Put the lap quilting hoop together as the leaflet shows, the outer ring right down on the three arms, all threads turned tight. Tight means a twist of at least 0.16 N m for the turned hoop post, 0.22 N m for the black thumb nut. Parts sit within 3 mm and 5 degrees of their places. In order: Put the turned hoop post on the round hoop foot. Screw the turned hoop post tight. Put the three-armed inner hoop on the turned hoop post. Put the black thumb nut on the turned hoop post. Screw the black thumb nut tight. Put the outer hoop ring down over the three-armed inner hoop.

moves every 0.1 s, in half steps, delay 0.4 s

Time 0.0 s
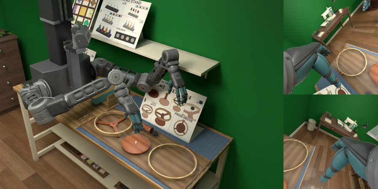C531 R498695502503600503560500420096t515488623i521606624m504606625r487607622e398678497 L552694562501600500457501590096t515512623i521394624m504394625r487393622e514713635

hold
Rm500498500
Ri498500500m500481499r500489501
Ri496500500m500456485r500458494
Ri495500500m502445462r502436467
Rm502458456r503449447
Ri498500500m502482468r502477457
Rr501496479
Rm500499494r500499493
Rm500500496r500500495
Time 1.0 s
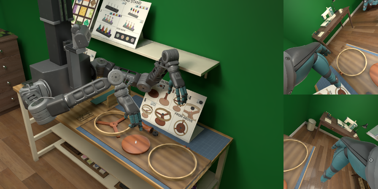C531 R498695502503600503560500420076t515488623i517605624m505553600r488550603e398678497 L552694562501600500457501590096t515512623i521394624m504394625r487393622e514713635

Rr500501496
R501504504504500499500
R503510511509500498500
R505518520516502496500
R507524529522502493500e497510495
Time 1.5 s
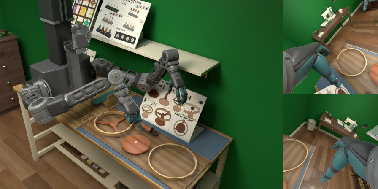C531 R498695502503600503560500420072t515488623i516605624m506544575r490540567e398678497 L552694562501600500457501590096t515512623i521394624m504394625r487393622e514713635

R507530537529504493500
R507532547534504494500
R507536555543506494500e496528491
R505534563549510494500e492528490
R501532568557512494500e489536487
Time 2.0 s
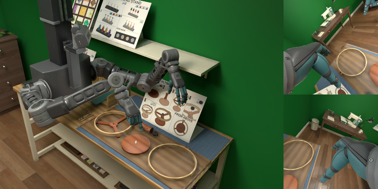C531 R499699507506599516559509420072t515488623i516605624m506544575r490540566e398680497 L552694562501600500457501590096t515512623i521394624m504394625r487393622e514713635

R499530576563514497500e492542490
R496522580570518501500e490542489
R493516583575522505500e486544488
R488504581582524511500e485550488
R482498580586526518500e480554489
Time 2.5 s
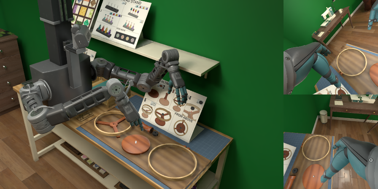C531 R500707525515582555554540426072t515488623i516606624m506544575r490540566e397688494 L552694561501600500457501590096t515512623i521394624m504394625r487393622e514713635

R479486575591528525500e478554490
R477476564594528534500e475556492
R476466554601528542500e475558494
R475460541603526551500
R474456529605522560500
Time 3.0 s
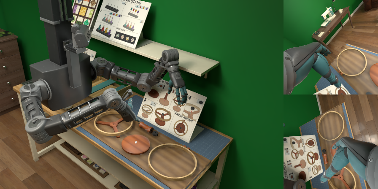C531 R498707548527530592534586462072t515488623i516606624m506544575r490540566e393700491 L552694562501600500457501590096t515512623i521394624m504394625r487393622e514713636

R474456512605518566500
R476458498607514573500
R483456485607512575500e460552502
R500456477599516564500e465536501
R517458473581522545500e473526501
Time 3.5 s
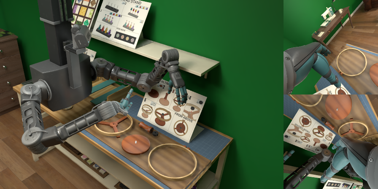C531 R492695559552466578491589545072t515488623i516606624m506544575r490540566e387715490 L552694562501600500457501590096t515512623i521394624m504394625r487393622e514713635

R526466470565528535500e481520501
R527478466558530533500e483516502
R522492462555530535500e481514501
R518508461555530537500e481514501
R514522462552528540500
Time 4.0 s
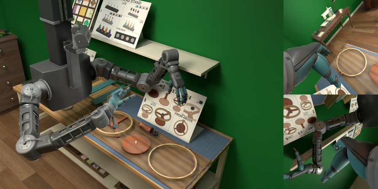C531 R493683552585456529473512596072t515488623i516606624m506544575r490540566e378726490 L552694561501600500457501590096t515512623i521394624m504394625r487393622e514713635

R511534464549528541500
R505546466549528541500
R497556472547526543500
R489564477543524544500
R484570482538522545500e485508500
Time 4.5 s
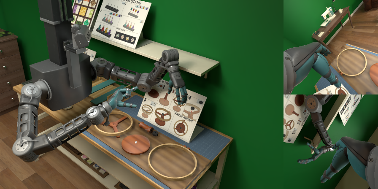C531 R499685541598484488504460592072t515488623i516606624m506544575r490540566e373729490 L552694562501600500457501590096t515512623i521394624m504394625r487393622e514713635

R477576486536522544500e487510503
R469576492534522544500e487506501
R464574495530522543500e488502499
R459572498527520542500e489506501
R454570501523518541500e489506501
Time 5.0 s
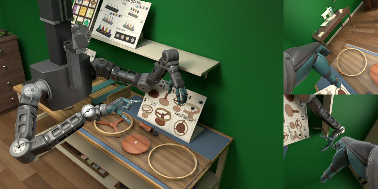C531 R497703534590532470544438565072t515488623i516606624m506544575r490540566e369732491 L552694561501600500457501590096t515512623i521394624m504394625r487393622e514713635

R451566504519516538500e489504501
R451558506516514535500e492502500
R453552507514514533500e494502500
R455546507511512530500e494502500
R457540506510510527500e494502500
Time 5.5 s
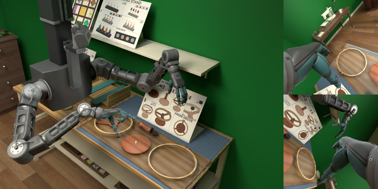C531 R485724533565569468575448539072t515488623i516606624m506544575r490540566e366734491 L552694562501600500457501590096t515512623i521394624m504394625r487393622e514713635

R460534504508510525500
R464528503505508520500
R470522505504506516500
R477516502503506513500
R485510502502504509500
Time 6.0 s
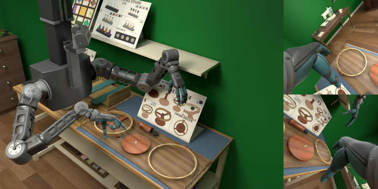C531 R472738535540587471591466525072t515488623i516606624m506544575r490540566e363734491 L552694562501600500457501590096t515512623i521394624m504394625r487393622e514713635

R493506502501502504500
hold
hold
hold
hold
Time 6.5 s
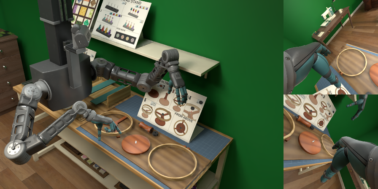C531 R465742536528592472595477520072t515488623i516606624m506544575r490540566e362734491 L552694562501600500457501590096t515512623i521394624m504394625r487393622e514713635

L495494495500502500500
L489484485498504500500
L480472472497508497500e499478487
L472462464495510497500e500470485
L463450458495512495500e499458481
L453440449495514495500e495448472
L443428442493518494500e493440471
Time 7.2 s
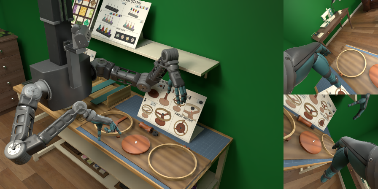C531 R465743536528592472595477519072t515488623i516606624m506544575r490540566e362734491 L551692559501600499459502591096t515512623i521394624m504394625r487393622e514712634

L433422440492518492500e490430473
L425414440492518490500e485424471
L416410441494520490500e477418469
L407406443494520490500e471410474
L400404448493518488500e465408475
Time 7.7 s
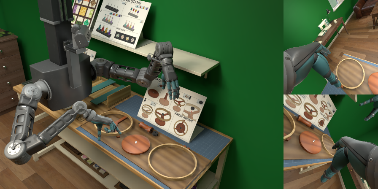C531 R465743536528592472595477519072t515488623i516606624m506544575r490540566e362734491 L539676546505600494472508596096t515512623i521394624m504394625r487393622e513700628

L396402455493516486500e458406479
L394406461493514486500e452406486
L395408467493510486500e447404491
L395412473493508486500e441408495
L398414480494508484500e434412500
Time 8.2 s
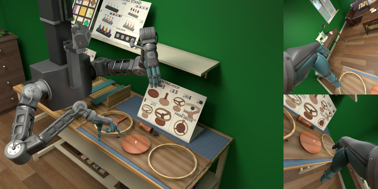C531 R465743536528592472595477519072t515488623i516606624m506544575r490540566e362734491 L515652531514598487490515598096t515512623i521394624m504394625r487393622e506678621

L403418486492506483500e431418505
L407420491491502485500e430424509
L412424496491500487500e429432511
L419430500489500487500e431440513
L427436504489498487500e432450516
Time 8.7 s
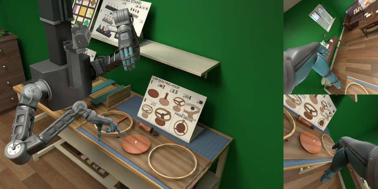C531 R465743536528592472595477519072t515488623i516606624m506544575r490540566e362734491 L488628524526594481500520598096t515512623i521394624m504394625r487393622e491653619

L434440508488498489500e436456517
L440444509488498489500e442462516
L448450509490496489500e447470515
L456458510492496492500e455474513
L465468508491498494500e464482511
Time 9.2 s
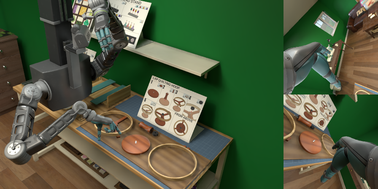C531 R465743536528592472595477519072t515488623i516606624m506544575r490540566e362735491 L467609523538588473503528596096t515512623i521394624m504394625r487393622e472636621

L476474506493500496500e475488510
L482484506497500497500e482492506
L491492504
hold
hold
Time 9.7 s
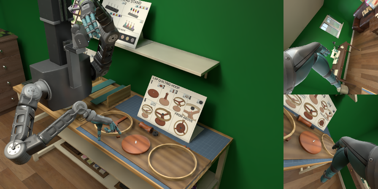C531 R465743536528592472595477519072t515488623i516606624m506544575r490540566e362734491 L456598525545583467503536593096t515512623i521394624m504394625r487393622e459628625

B500500502
B501500511
B503500524
B505500537
B506500549
B507499559
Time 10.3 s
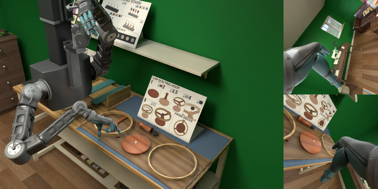C531 R465743536528592472595477520072t515488623i516606624m506544575r490540566e362734491 L454596526546582466503537593096t515512623i521394624m504394625r487393622e457627626

B508499568
B509499574
L500498500 B510498577
B510497578
B509497576
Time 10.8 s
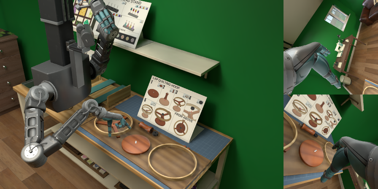C531 R480743548532592477591477535072t515488623i516606624m506544575r490540566e383734487 L471596536551582474488537592096t515512623i521394624m504394625r487393622e457627634

R498500500 L500500500 B508497573
B507497566
B506497558
B505497548
B504498536
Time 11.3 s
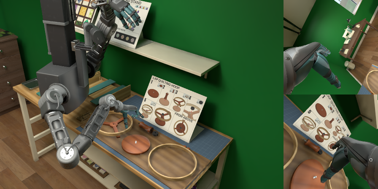C531 R500743572537592487577477559072t515488623i516606624m506544575r490540566e423734486 L494596558556582489463537585096t515512623i521394624m504394625r487393622e453627647

B503499523
hold
R498500500500500502500
hold
hold
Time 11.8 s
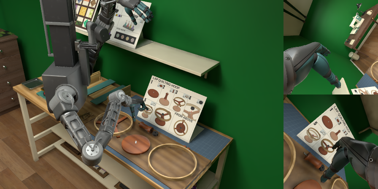C531 R508743589539592494565477572072t515488623i516606624m506544575r490540566e450734492 L505596575557582499448537577096t515512623i521394624m504394625r487393622e448627656

hold
R503514503t500511501i500489501
R508532508
R514552516t500514501i500486501
R520564519500502500500t500512500i500487500
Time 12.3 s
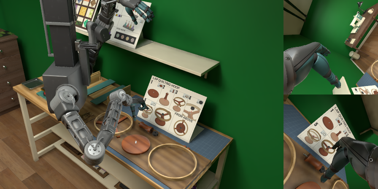C531 R508743590538592494565478573072t515488623i516606624m506544575r490540566e452734493 L505596575557582500447537577096t515512623i521394624m504394625r487393622e447627657

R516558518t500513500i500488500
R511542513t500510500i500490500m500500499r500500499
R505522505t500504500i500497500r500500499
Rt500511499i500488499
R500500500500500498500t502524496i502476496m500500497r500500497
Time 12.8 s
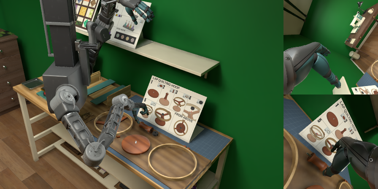C531 R511754593538592494566478572045t515505624i516586625m506544575r490540566e451739495 L505596575557582500447537577096t515512623i521394624m504394625r487393622e447627657

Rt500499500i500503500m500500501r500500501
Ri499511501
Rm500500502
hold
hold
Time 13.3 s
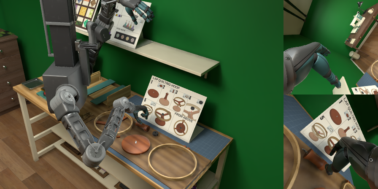C531 R512758595539592494566477572014t516526623i517565623m506544572r490540564e451742496 L505596575557582500447537577096t515512623i521394624m504394625r487393622e447627657

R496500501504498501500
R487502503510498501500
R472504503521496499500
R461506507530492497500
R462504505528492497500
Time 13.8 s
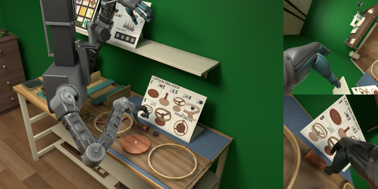C531 R512758595539592494565477572035t515512624i515581625m506544574r490540566e450742496 L505596575557582500447537577096t515512623i521394624m504394625r487393622e447627657

R470504503521494497500
R485502502513496499500
R495500503
R500500502502500500500
hold
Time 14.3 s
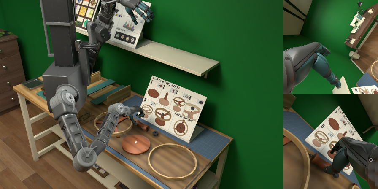C531 R504759597540591514561462569035t515512624i515581625m506544574r490540566e440743490 L505596575557582500447537577096t515512623i521394624m504394625r487393622e447627657

Rt500504500i500498500
R503514503t500507500i500495500
R512534511
R516548518t500505500i500495500
R517552521t500504500i500495500
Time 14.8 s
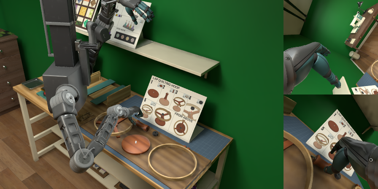C531 R503759597540590519560459568035t515512624i515581625m506544574r490540566e437744488 L505596575557582500447537577096t515512623i521394624m504394625r487393622e447627657

R514546516i500495500
R510534511t500504500i500495500
R505520505t500504500i500495500
Rt500504500i500495500
Rt500504500i500495500
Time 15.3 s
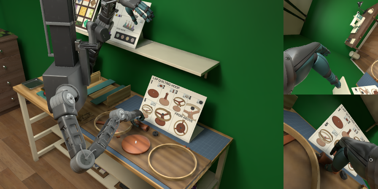C531 R506769601540590519561459568023t515521624i515574625m506544574r490540566e437748492 L505596575557582500447537577096t515512623i521394624m504394625r487393622e447627657

Rt500501500i500499500
Rt500510498i501490498m500500499r500500498
Rt501519494i502482494m500500497r500500497
Rt502524492i503476491
Ri503477492m500500497r500500497
Rt502524492i504476492m500500497r500500497
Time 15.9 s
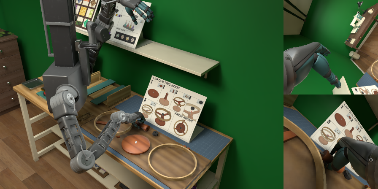C531 R507772602540590519560459568017t515525625i515569626m506544574r490540566e437751494 L505596575557582500447537577096t515512623i521394624m504394625r487393622e447627657

Ri504477492m500500497
Rm500500497r500500497
hold
Ri504476492m500500497r500501497
hold
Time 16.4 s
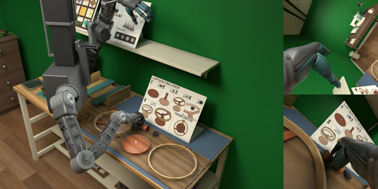C531 R507773602540590519561459568014t515526624i515567625m506544570r490540562e437751494 L505596575557582500447537577096t515512623i521394624m504394625r487393622e447627657

Rm500500497r500501498
hold
R500496500e507492496
R500486500t502523493m500501498r500501499e510488494
R501472496500498502500e512486495
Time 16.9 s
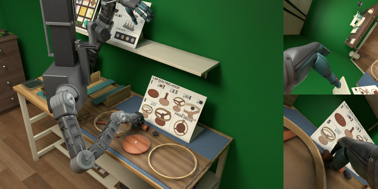C531 R507773602540590519561459568014t515527624i515567625m506544566r490541558e437751494 L505596575557582500447537577096t515512623i521394624m504394625r487393622e447627657

R500460494502496507500e515476489
R501456488505494514500
R502462478507490522500
R503470472507486531500
R502472468508486533500
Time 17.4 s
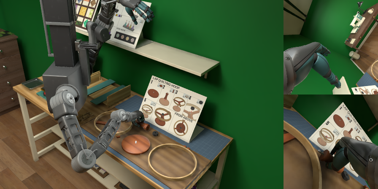C531 R507769602538590519560460569014t515526624i515567625m506545563r490542556e438749493 L505596575557582500447537577096t515512623i521394624m504394625r487393622e447627657

R502472469510486534500
R502474469510486534500
R504474470510486534500
R504474470510486534500
R501476471512484534500
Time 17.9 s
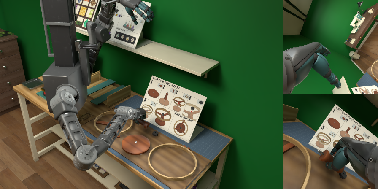C531 R506760595515595527562470573015t515526624i515567625m506545562r490543556e442736486 L505596575557582500447537577096t515512623i521394624m504394625r487393622e447627657

R501476473512484534500
R501476473510484535500
R501476471510486535500
R502480469510486534500
R500488467508486533500
